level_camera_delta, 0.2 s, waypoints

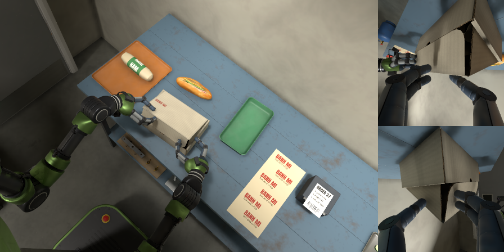R 87 1108 408, -25 28 93, -96 0 -26, 53, tips 0 -37 145, 12 33 147, -12 34 147. L -61 1065 508, 83 55 -6, -2 14 99, 34, tips 0 25 145, 12 -26 147, -12 -26 147. Base. Camera 2071, 7 92 40, 100 -8 0

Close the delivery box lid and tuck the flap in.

R500499500500500500501t500500500i500499500m500501500 L500499500500500500499t500501500i500500500m500500500 B500500500
